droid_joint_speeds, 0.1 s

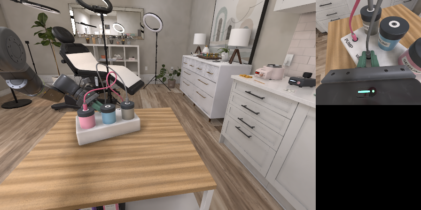R joints -19 81 36 -49 89 124, 765 24 888, -3 -81 -59, -100 3 0, 13. Torso joints 496. Base. Camera 115 -272 1215, 92 4 -40, 5 -100 3

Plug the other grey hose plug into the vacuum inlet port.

[0.00, 0.00, 0.00, 0.00, 0.00, 0.00, 0.71, 0.000, 0.000, 0.000, 0.00]
